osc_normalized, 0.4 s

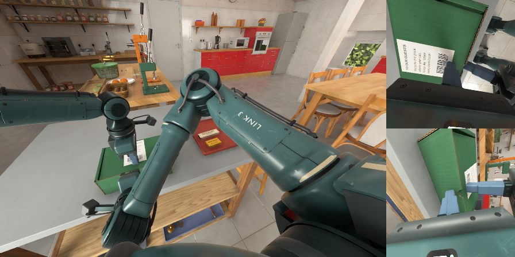R 414 21 61, 86 -6 -50, 50 -4 86, 0. L 463 15 93, 0 0 -100, -100 8 0, 0. Base. Head -26 36. Camera 108 -38 447, 73 -35 -59, -43 -90 0

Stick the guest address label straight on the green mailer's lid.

[-0.063, -0.036, 0.038, -0.001, 0.062, -0.001, 0.27, 0.003, 0.011, 0.084, 0.000, 0.000, 0.000, 0.27, 0.000, 0.000, 0.000, 0.000, 0.000]
